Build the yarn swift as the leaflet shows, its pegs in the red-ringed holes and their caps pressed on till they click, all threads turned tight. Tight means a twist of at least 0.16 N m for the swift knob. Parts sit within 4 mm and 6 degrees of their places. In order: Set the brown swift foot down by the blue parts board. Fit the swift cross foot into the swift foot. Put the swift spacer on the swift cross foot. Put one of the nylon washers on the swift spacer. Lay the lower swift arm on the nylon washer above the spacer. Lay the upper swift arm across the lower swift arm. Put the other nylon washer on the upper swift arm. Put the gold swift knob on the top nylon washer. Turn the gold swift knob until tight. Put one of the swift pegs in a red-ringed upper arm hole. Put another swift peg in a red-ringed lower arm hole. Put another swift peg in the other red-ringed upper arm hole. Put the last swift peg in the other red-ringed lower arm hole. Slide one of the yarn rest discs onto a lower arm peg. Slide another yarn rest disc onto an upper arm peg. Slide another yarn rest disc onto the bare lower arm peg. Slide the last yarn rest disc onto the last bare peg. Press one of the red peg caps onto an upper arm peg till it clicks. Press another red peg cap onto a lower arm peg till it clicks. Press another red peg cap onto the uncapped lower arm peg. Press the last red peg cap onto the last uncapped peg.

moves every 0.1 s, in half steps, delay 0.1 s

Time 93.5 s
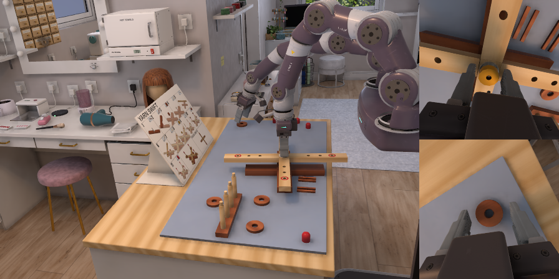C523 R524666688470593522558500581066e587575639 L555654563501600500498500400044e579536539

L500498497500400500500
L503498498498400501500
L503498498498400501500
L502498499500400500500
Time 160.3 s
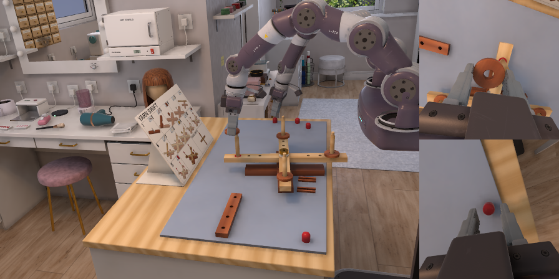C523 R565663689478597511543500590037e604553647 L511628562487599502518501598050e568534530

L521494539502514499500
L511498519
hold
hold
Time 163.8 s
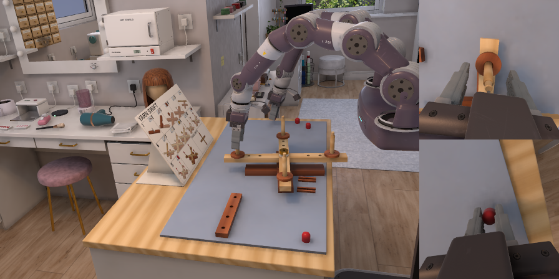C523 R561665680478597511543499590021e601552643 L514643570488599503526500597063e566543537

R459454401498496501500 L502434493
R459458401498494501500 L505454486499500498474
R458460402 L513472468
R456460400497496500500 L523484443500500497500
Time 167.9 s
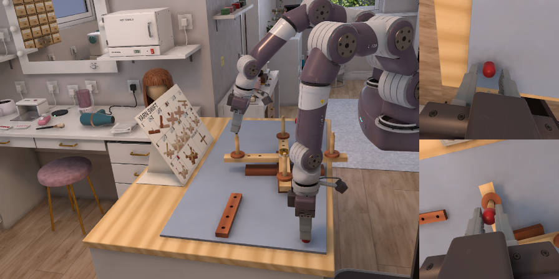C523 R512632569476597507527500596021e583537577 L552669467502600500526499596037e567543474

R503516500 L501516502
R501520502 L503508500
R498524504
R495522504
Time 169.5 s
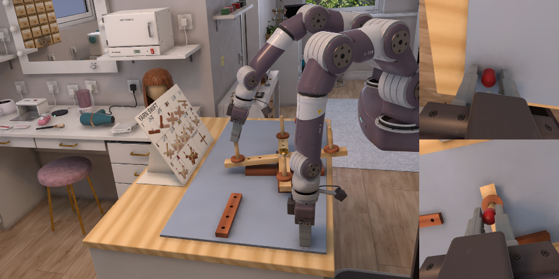C523 R512639568476597506525500597021e580541576 L552674467502600500526500596037e565548473

hold
hold
hold
R501486502
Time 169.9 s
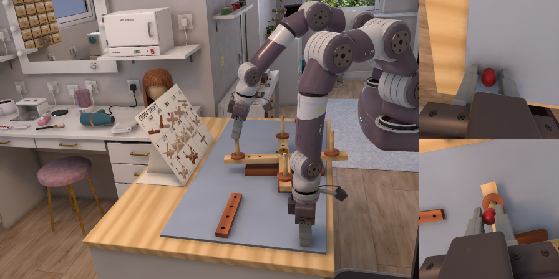C523 R512637568476597506523500597021e581540576 L552673467501600500526500596037e565547473

R503474500
R504464502500502500500
R504458505500504500500
R502462509500506500500
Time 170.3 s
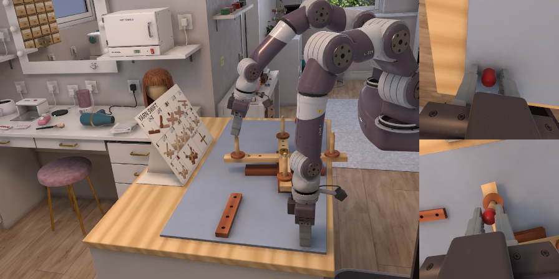C523 R512632568475597506523500597021e583537576 L552673467501600500526500596037e565547473

R500474510500506500500
R500486507
hold
hold
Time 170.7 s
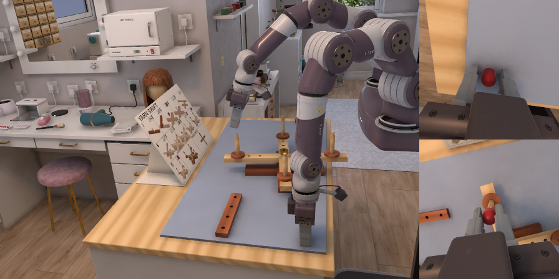C523 R512627569476597507527500596021e584534577 L552673467501600500526500596037e565547473

hold
R506512501
R506528501
R506534501
R504532499
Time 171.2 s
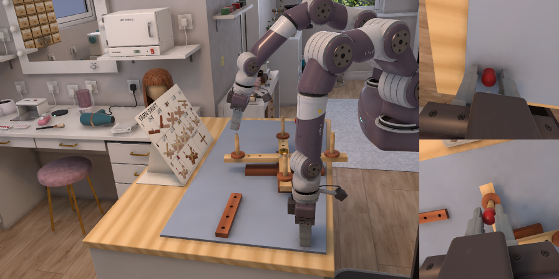C523 R512630569476597507527500596021e583536577 L552673467501600500526500596037e565547473

R503526500
R501518502
R500520503
R500526503
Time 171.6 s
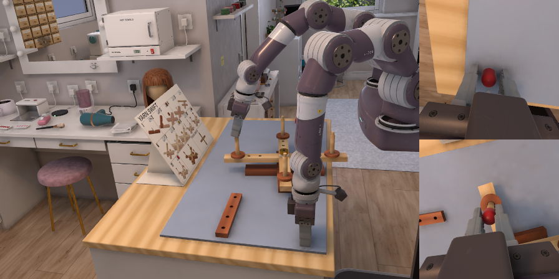C523 R512636569476597507527500596021e582539576 L552673467501600500526500596037e565547473

R497528502
R497524502
R501522502
R504524502
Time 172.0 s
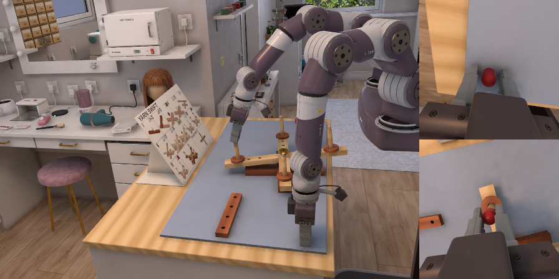C523 R511641569475597507527500596021e580543576 L552673467501600500526500596037e565547473

R507526502
R507526502
hold
hold
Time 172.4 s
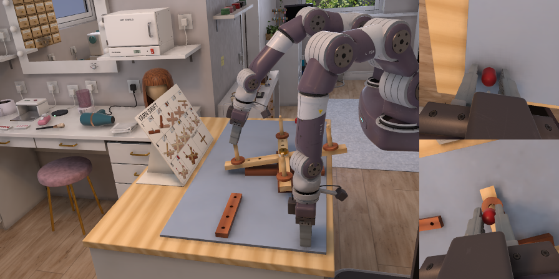C523 R510642569474596507527501596022e579544576 L552673467501600500526500596037e565548473

R511506502
R514490499500498497500
R512478496500496497500
R509470496499496498500
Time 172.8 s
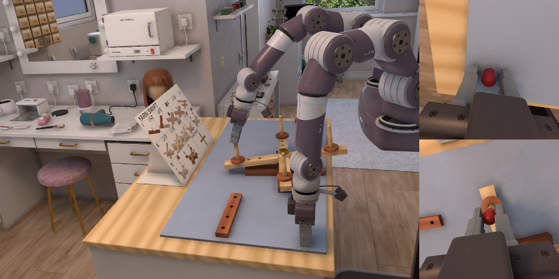C523 R511641569475596507526500596021e580543576 L552673467502600500526500596037e565548473

R508476497
R504488499
hold
hold
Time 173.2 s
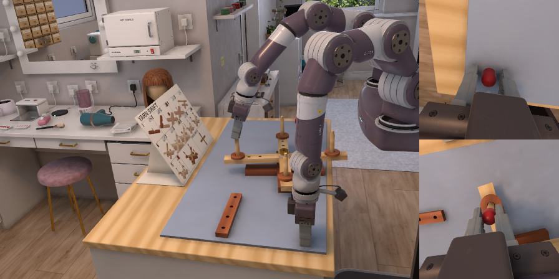C523 R512637568475597506525501597021e582539576 L552673467501600500526500596037e565547473

R504498502500500500513 L501498502500500500463
R504498502
hold
hold
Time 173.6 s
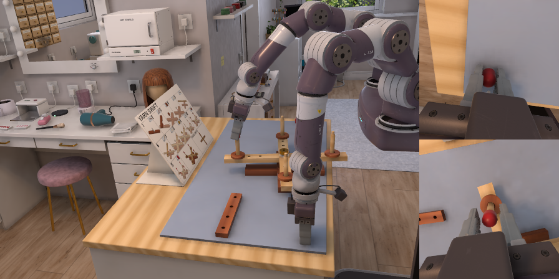C523 R512637568475597506525500597034e582539576 L552673467502600500526499596022e565547473

R503496500 L501496502
R503482500 L502482506
R504466502 L503464510
R505456504 L501444529
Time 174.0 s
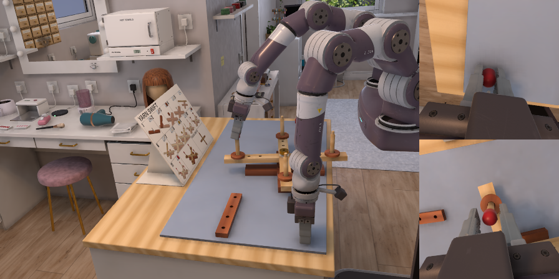C523 R512635568475597506525500597034e582538576 L552672467502600500526500596022e565546473

R507454510500500500503 L500430547
R520466527500500497500 L499424563
R533480548499500496500 L497422574
R547494567499500496500 L498422581
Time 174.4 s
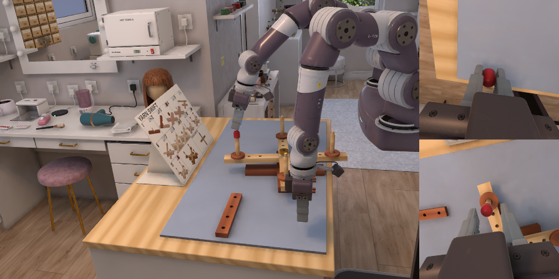C523 R514627570476597506524500597037e586533578 L551658476501600499526500596022e570533482

R558506582498500494500 L497424584
R564512590498502494500 L499428586
R565518591500502493500 L498432588
R567522590500500493500 L498434591
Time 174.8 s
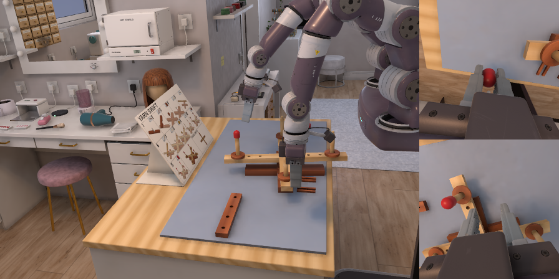C523 R525628587479598504525501597037e591526587 L551642494501600499526501596022e579521496

R564524590500500493500 L496438592
R564526590500502493500 L497446590
R564528590500502493500 L496458582
R563528588501500494500 L498472564
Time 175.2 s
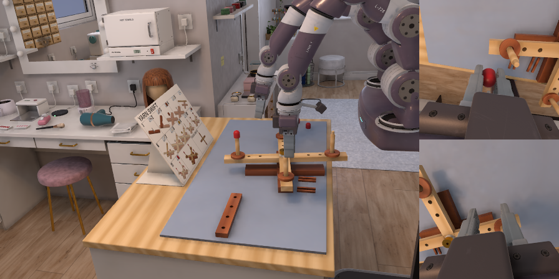C523 R539633606484599503525501597037e594524598 L550629513501600499526501596022e588514506

R564530587501500494500 L499486546
R564532587500502493500 L501494524
R563532588500502493500
R564534587500500493500
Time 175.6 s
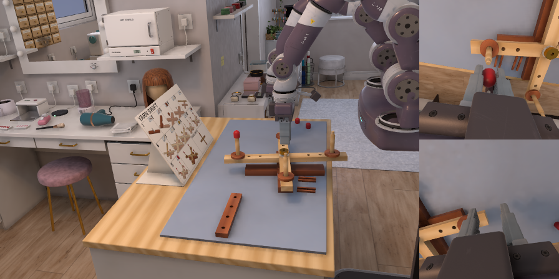C523 R552640626488599502526501597037e597526610 L549625523502600499526500596022e589513510

R564534587501500494500e506520562 L502498499e498502501
R563534588502502493500 Le500500500
R561536586501502492500
R561538586500500493500
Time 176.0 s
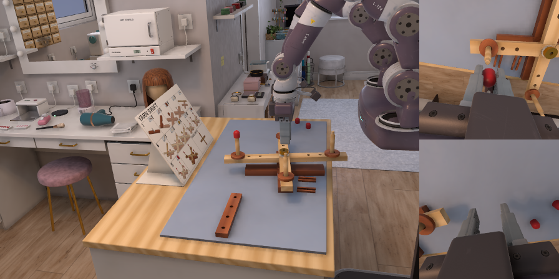C523 R566647645492600501526501597037e600530623 L549625524502600500526500596022e589513509

R561536586501500494500
R563538585501502494500
R562538584501502494500
R557536580502500493500
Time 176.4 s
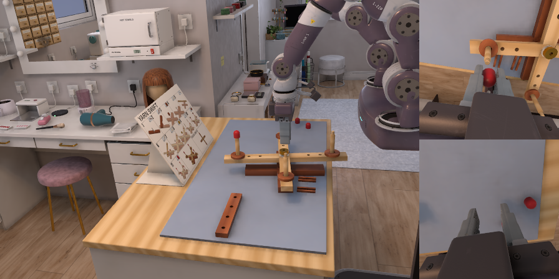C523 R579656663497600500527501596037e605538637 L549625524502600500526500596022e589513509

R551532572502500493500
R539526553
R526518535500500497500
R513506518
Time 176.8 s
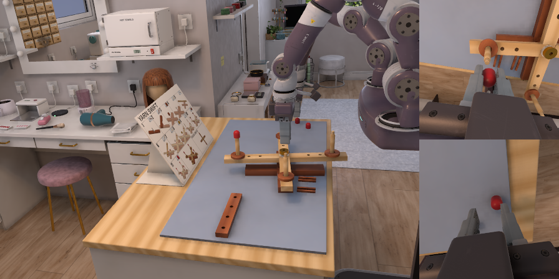C523 R590663678500600499527501596037e610546648 L549625524502600500526500596022e589513509

R505500504
R502498499
hold
hold
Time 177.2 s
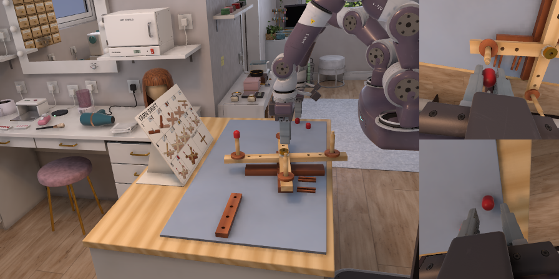C523 R591664681501600499527501596037e611548649 L549625524502600500526500596022e589513509

hold
R500498497 L502500496
R499498496 L501500494
hold
hold
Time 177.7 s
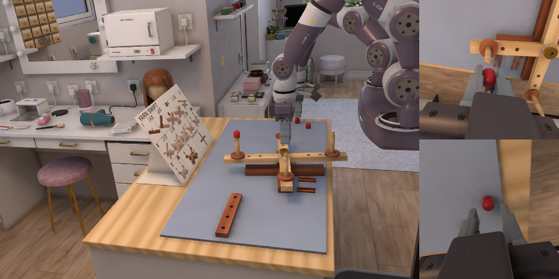C523 R591664680501600499527500596037e611548649 L549625523502600500526500596022e589513509

hold
R497508500 L500510497
R494520499 L502522496
R496530498 L499532496
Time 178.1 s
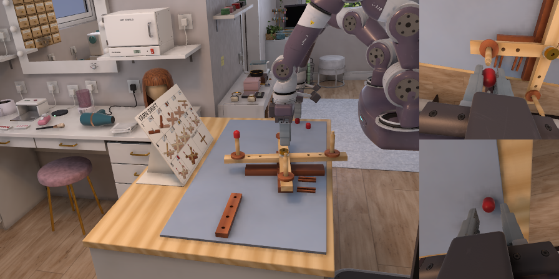C523 R590666681501600499527500596037e610549649 L549627523502600500526500596022e588513510

R499532498 L499534496
R500528497 L502530496
R502518499 L503524498
R502506499 L502518499
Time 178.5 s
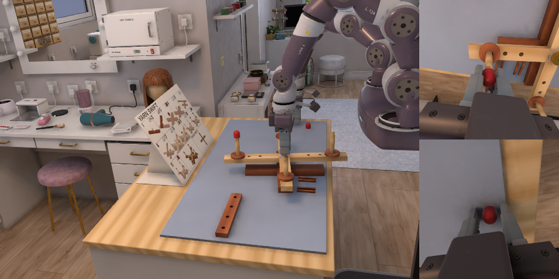C523 R590673681501600499527501596037e609555651 L549634523502600500526500596022e584517511

L500516497
L501518494
L501522492
L501524492
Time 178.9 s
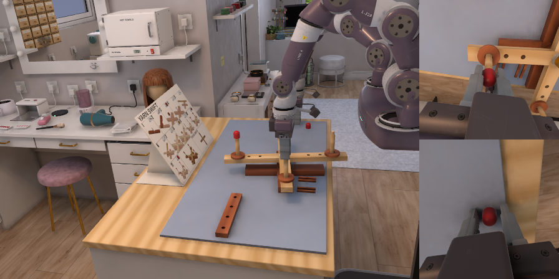C523 R590673681501600499527500596037e609556651 L549638522502600500526500596022e581520512

L500522493
L501520494
L502518496
L503518498
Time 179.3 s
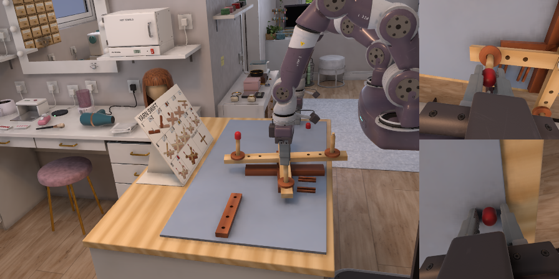C523 R590673681501600499527500596037e609556651 L548642522501600500526500596022e578522512

L503520498
hold
L502512499
L501498502
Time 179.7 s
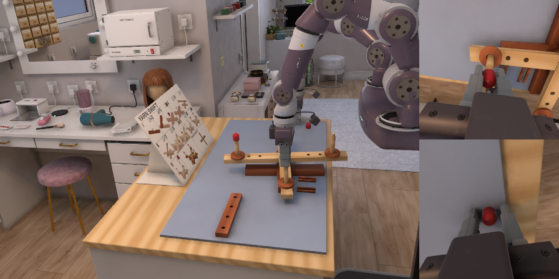C523 R590674681501600499527500596037e609556651 L549643522501600500526500596022e577523512

L500484503500502500500
L500474503
L500468503500502500500
L501478502
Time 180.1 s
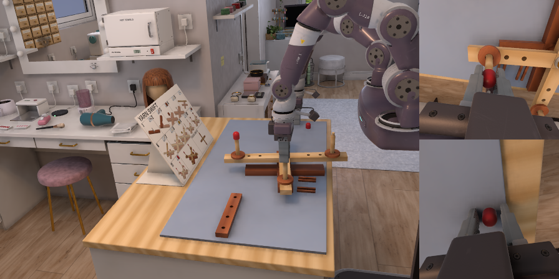C523 R590674681501600499527500596037e609556651 L548639523502600500527500596022e580521512

hold
hold
hold
hold
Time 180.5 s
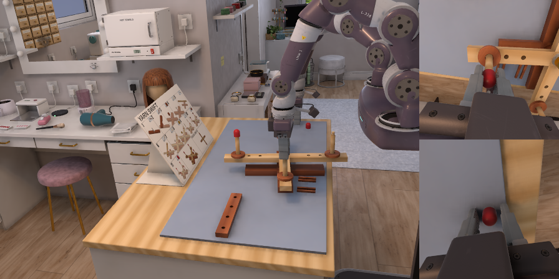C523 R590673681501600499527500596037e609556651 L548637523502600499528500596022e581520512

hold
R502498499502500499463 L502498499500500500512
hold
hold
